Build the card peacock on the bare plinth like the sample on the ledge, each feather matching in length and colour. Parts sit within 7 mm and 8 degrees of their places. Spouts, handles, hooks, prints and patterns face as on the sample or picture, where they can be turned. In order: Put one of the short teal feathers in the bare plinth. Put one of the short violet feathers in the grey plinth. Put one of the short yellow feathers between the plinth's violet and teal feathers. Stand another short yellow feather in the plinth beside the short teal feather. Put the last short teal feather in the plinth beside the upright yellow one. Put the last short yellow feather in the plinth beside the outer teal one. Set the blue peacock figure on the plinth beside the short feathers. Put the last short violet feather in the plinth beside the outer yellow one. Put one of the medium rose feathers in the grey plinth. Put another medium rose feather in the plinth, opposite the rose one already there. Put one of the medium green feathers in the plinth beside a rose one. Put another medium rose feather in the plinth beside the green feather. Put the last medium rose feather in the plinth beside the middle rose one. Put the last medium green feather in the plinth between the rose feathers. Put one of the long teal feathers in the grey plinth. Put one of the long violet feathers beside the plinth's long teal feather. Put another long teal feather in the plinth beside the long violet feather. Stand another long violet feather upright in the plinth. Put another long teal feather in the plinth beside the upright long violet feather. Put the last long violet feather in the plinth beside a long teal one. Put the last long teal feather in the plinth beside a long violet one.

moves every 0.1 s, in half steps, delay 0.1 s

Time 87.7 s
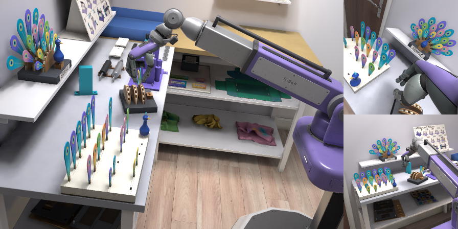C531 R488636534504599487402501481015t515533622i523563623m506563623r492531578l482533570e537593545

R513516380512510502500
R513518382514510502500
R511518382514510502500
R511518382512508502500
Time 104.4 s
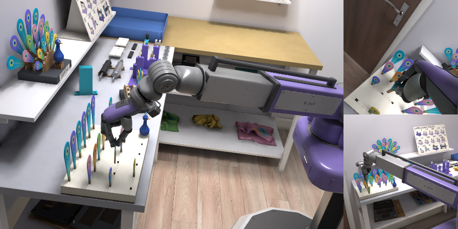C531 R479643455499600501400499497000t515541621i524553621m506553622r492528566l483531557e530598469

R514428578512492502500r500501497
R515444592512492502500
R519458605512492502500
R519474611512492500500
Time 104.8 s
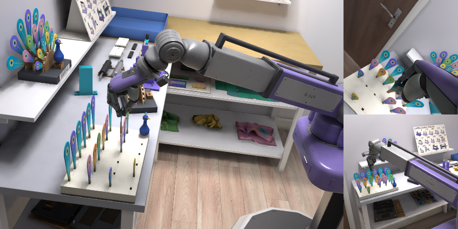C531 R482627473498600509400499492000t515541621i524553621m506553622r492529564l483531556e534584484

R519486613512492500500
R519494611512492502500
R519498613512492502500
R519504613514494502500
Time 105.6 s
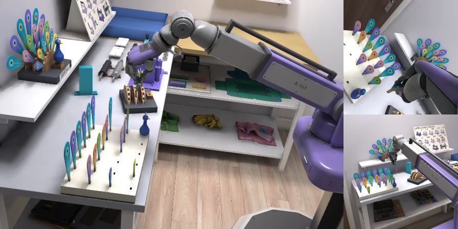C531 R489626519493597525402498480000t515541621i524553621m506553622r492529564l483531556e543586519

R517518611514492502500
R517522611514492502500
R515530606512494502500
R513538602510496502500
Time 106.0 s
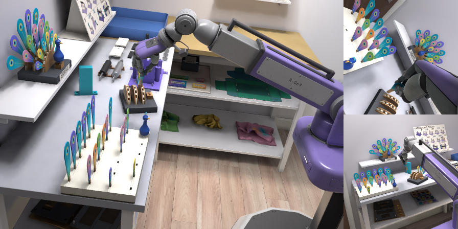C531 R492630541491594533403499474000t515541621i524553621m506553622r492529564l483531556e547591535

R508544586506496500500
R504544562504498500500
R501538538
R502528518
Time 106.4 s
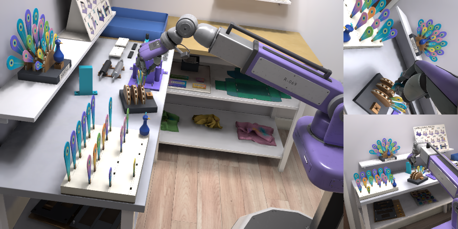C531 R493639557489593536404500472000t515541621i524553621m506553622r492529564l483531556e548599545

R500516510
hold
hold
hold
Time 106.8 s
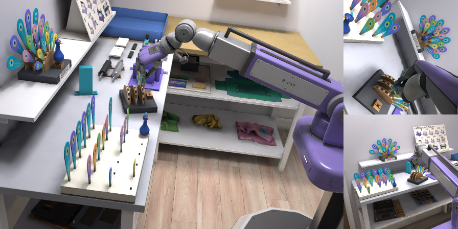C531 R493642559489593536404500472000t515541621i524553621m506553622r492529564l483531556e548601546

hold
hold
R502500498
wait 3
R500500502
R498504504500504502500
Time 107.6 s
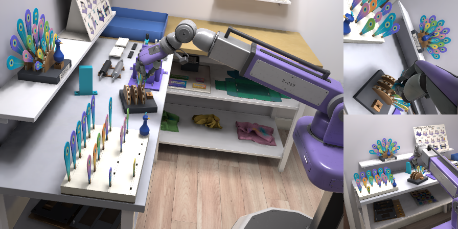C531 R493642558489593536404500472000t515541621i524553621m506553622r492529564l483531556e548601546

R498508504
R498510504
R500508506500502500500
R500508506
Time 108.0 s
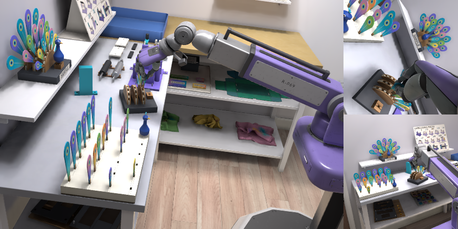C531 R492644559489592537403499474000t515541621i524553621m506553622r492529564l483531556e548602546

R502508504
R500508504500502502500
R500508504
R500508506
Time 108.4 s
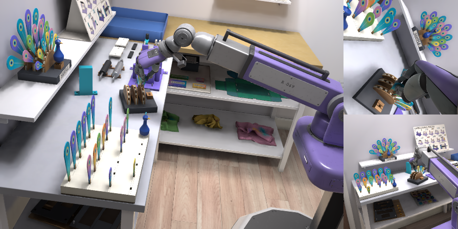C531 R492646560490592537403499475000t515541621i524553621m506553622r492529564l483531556e548604546

R500508506
R500508504498502500500
R502510504
R502510504
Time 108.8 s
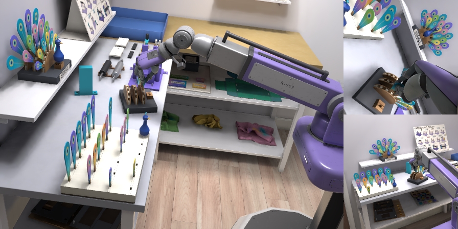C531 R492648561490593536403498477000t515541621i524553621m506553622r492529564l483531556e547606547

R500508504
R502498500
hold
hold
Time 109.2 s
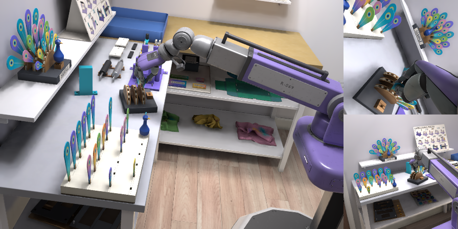C531 R492649561490593536403498477000t515541621i524552620m505553622r492529564l483531556e547607547

hold
Ri498493498
hold
Rt501510496i498495498m500496498r500500499
Rt500504499i500498500m500499500
Rt500499500i500501500m500501500r499500500
R502500498r499500500
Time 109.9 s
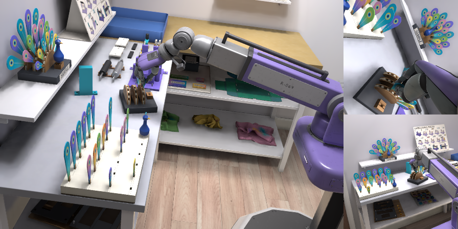C531 R492649561490593536403498477000t515540622i523552620m506553622r492529564l483531556e547607547

Ri500501500r500500499
R502500498t500500499i500501501m500501500r501500500
R502500498t500497500i500504501m500504500
Rt501493500i501509502m500508500r500500503l500499504
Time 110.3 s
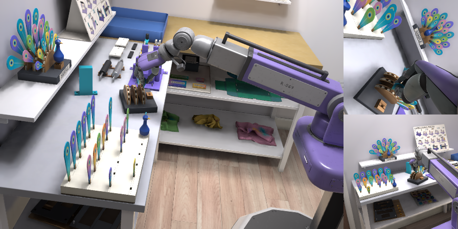C531 R492649561490593536403498477001t514538622i524554621m506555622r492529564l483531556e548607547

R502496498i500508501r499499506l500500508
R502478496t500497500i500505501r499501509l500499508
R502460490t500499500l500501508
R505448474
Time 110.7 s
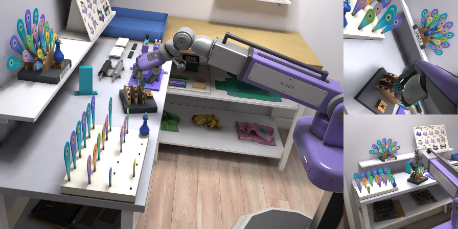C531 R492648560490593536403498477015t515532622i524562623m506562622r492529571l482531563e548606546

R505446452498502500500m501500501r500501503l500502504
R504458422494504500500r500501503l500501502
R503474398488504500500l500501502
R501490386484506498500l500501502
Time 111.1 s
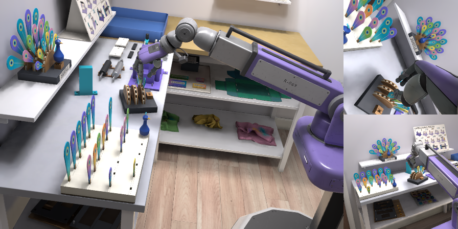C531 R493638550490593535403498478016t515532622i524563623m506563623r492531576l482532568e548597539

R501496384484506498500l500500503
R501500382482506498500l500500501
R503502382482506498500l500500501
R501502382480508497500
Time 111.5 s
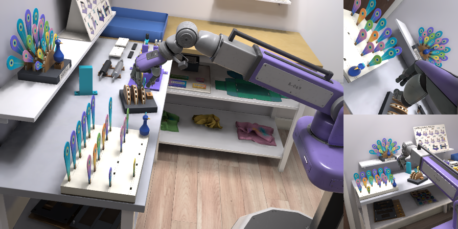C531 R493637526493597525402497482016t515532622i524563623m507563623r492531578l482532570e547596522

R501502382480508497500
R501500384482506498500
R501502384482506498500
R501502386482508498500
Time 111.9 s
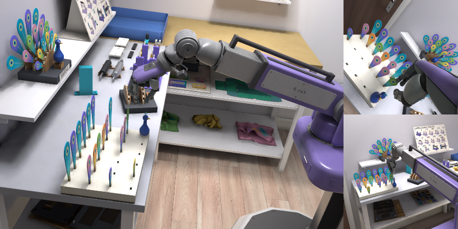C531 R493638499496599512401497488016t515532622i524563623m507563623r492531578l482532570e546596501

R501504384480508497500
R503508384480506497500
R503514384482506498500
R501524392484506500500
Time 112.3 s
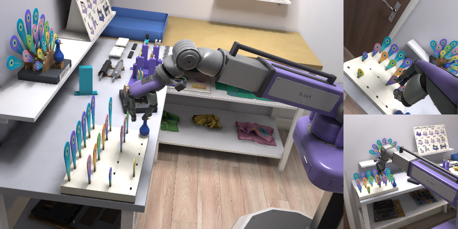C531 R493640477498600501400498493016t515532622i524563623m507563623r492531578l482532570e545597489

R501532398484506500500
R502542420488504500500
R501544448
R501536474496500500500
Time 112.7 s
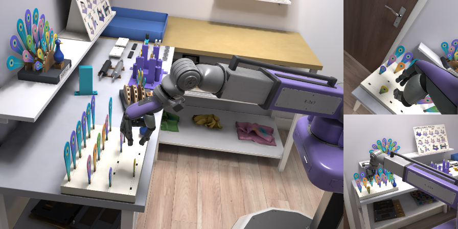C531 R493646456499600491400498498016t515532622i524563623m507563623r492531578l482532570e544602474

R500524490
R502510500
hold
R502498502
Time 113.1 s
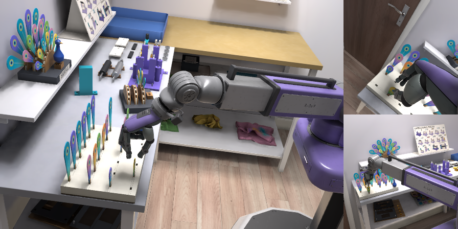C531 R493652452499599490400499498016t515532622i524563623m507563623r492531578l482532570e544607471

hold
hold
R502518502
R502536502t500501501i500498500m500497500
R502542502t500505500i500495499m500494500
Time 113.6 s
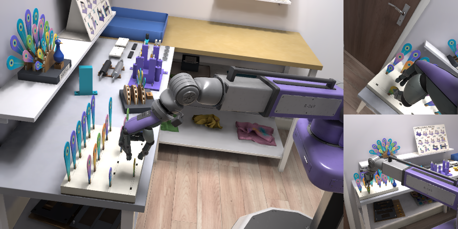C531 R493656452499599490400499498015t515532622i524562623m507562623r492531578l482532570e544610472

R502532502i500495499m500494500
R502518502t500505500i500495499m500494500
Rt500504500i500495499m500494500
Rt500504500i500495499m500495500
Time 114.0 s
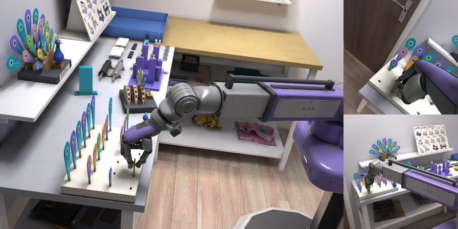C531 R493661452499599490400499498004t515537622i524557622m507555623r492531578l482532570e544614472

Rt500505500i500496499
Rt500503499i499499500m499498499
Rt501509496i499497499m499495497r500500497l501500499
Rt502514493i498494498m499492495r500499496l501499496
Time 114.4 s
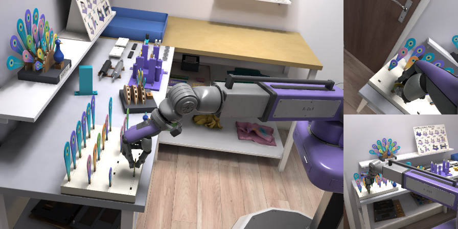C531 R493660452499599490400499498000t515539623i524554621m506553624r492531578l482532570e544614472

Rt502515494i498493498r500499496l502499496
Ri498493497m499492496r500499496l502499496
Rt501514494r500499496l502500496
Rr500499496l501499496
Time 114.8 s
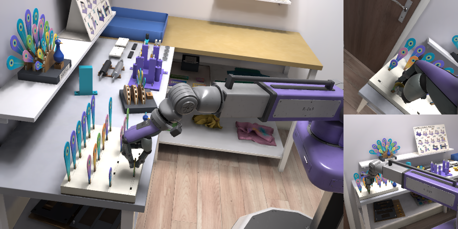C531 R493661452499599490400499498000t515541622i523553621m506552623r492530573l483531564e544614472

Rr500499496l501499496
R500498504r500499496l500499496
hold
R502498502r500499496
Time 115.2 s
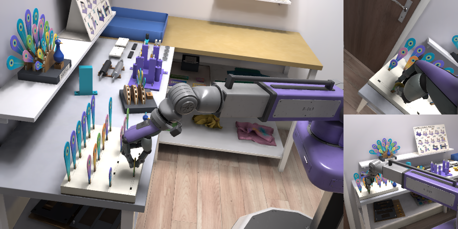C531 R493661452499599490400499498000t515541622i523553620m505552623r492529569l483530559e544614472

Rr500500496l500501498
hold
R502496502
R502494502r500500497
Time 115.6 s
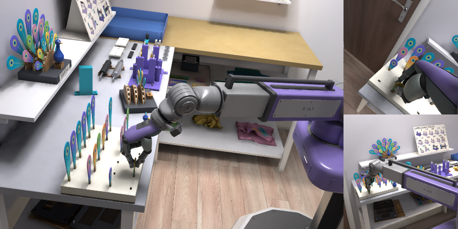C531 R493661452499599490400499498000t515541622i523553620m505552623r492529566l483531557e544614472

R502484502
R500470502
R500454506
R500444512
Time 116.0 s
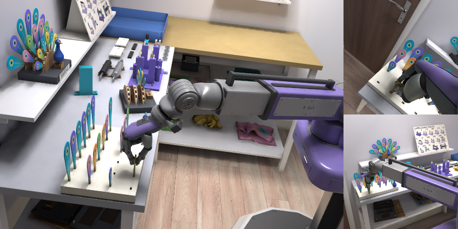C531 R493657452499599490400499498000t515541622i523553620m505552623r492528564l483531557e544612472

R495442536506498500500
R486446568512496500500
R481456594520494503500
R481466604524492503500
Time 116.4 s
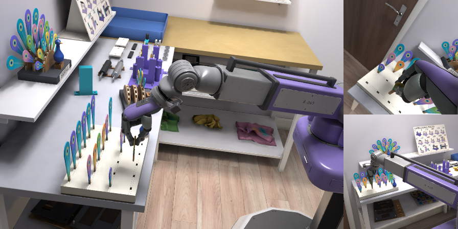C531 R490645465498600497400498495000t515541622i523553620m505552623r492528564l483531557e542601479

R485472608528492503500
R489476610530490505500
R499476612530490505500t500513494i499494498
R507476610530490505500
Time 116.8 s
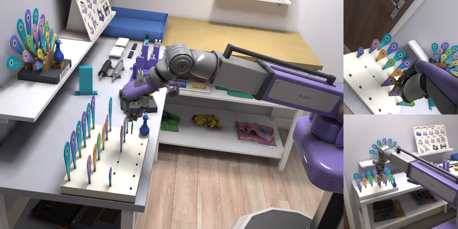C531 R488641484496599514401497489000t515541622i523553620m505552623r492528564l483531557e541598489

R517478611530492503500
R525480609530492503500
R531482609530490505500
R533486609530490505500
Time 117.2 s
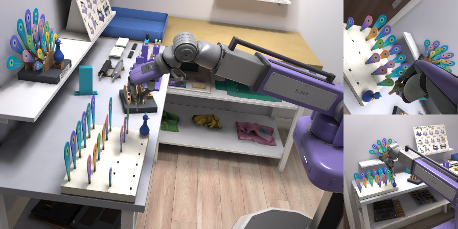C531 R491636507492594534402498482000t514541621i524553621m505552623r492528564l483531557e545596501

R531498607530490503500
R525512609530492503500
R517530607528492503500
R507544600524492503500
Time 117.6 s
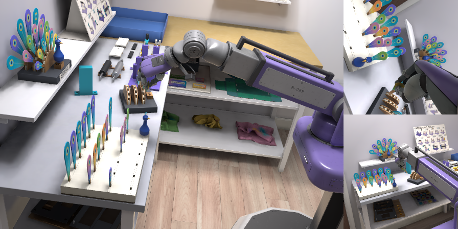C531 R497637530487585551403500475000t514541621i524553621m505552623r492528564l483531557e553598514

R500550584518494502500
R494546566512496502500
R493536542
R495524526
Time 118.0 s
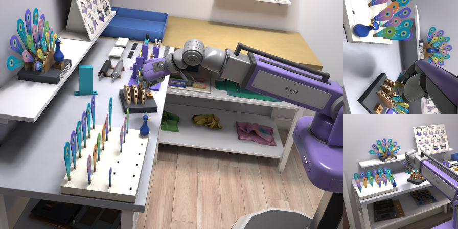C531 R496647547483578560404502471000t514541621i524553621m505552623r492528564l483531557e555610526

R498512514
hold
hold
hold
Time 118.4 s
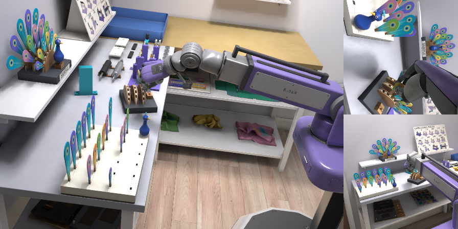C531 R495649548483578560404502471000t514541621i524553621m505552623r492528564l483531557e554611528

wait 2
R502502504
R500506506
R500508508
R500508508
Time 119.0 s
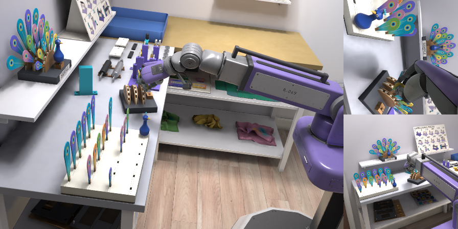C531 R495650549483578560404502471000t514541621i524553621m505552623r492528564l483531557e554612528

R500506508
R498506508
R498506508
R500506508
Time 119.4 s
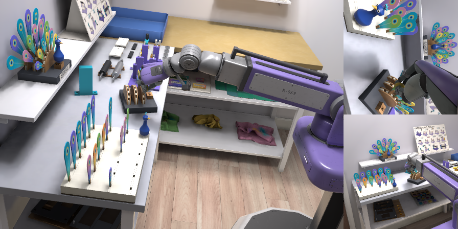C531 R495652550483578560404502471000t514541621i524553621m505552623r492528564l483531557e554613529

R500506508
R500508510
R500508510500502500500
R500506508
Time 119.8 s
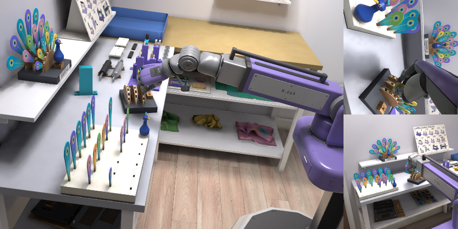C531 R494654552484578560404502471000t514541621i524553621m505552623r492528564l483531557e553615531

R500506508
R500506508
R500504506
hold
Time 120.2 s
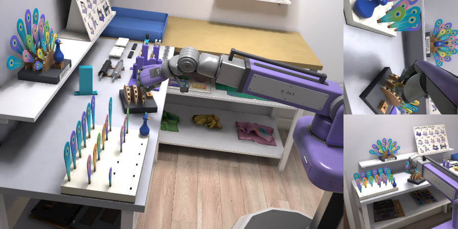C531 R494655553484578560404502472000t514541621i524553621m505552623r492528564l483531557e553616532

hold
R502498502
hold
hold
hold
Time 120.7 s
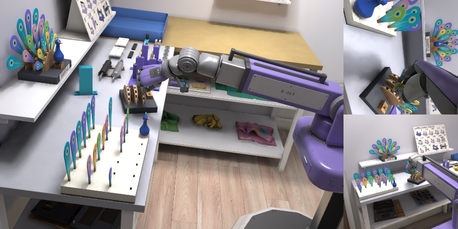C531 R494655554484578560404502472000t514541621i524553621m505552623r492528564l483531557e553616532

hold
R500500500t500509497i499495499m500495498
Rt500502499i500499499m500499499r500500499
R502500500t500499500i500501500m500501500r500500501
R502502500r499500500
R502502498t500500499i500501500m500501500r500500499
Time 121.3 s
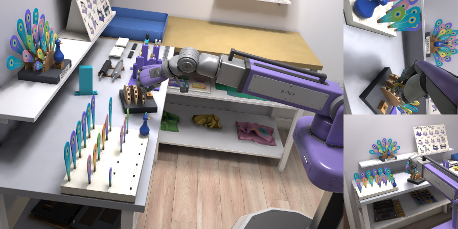C531 R494655553484578560404502472000t514539622i524554621m505553623r492528565l483531557e553616531

Rt500500499i500501501m500501500r500500499
R502500500t500497500i500504501m500504500
R502498498t500493500i500507501m500510499r500500503l500500505
R504482494t500494501m500508500
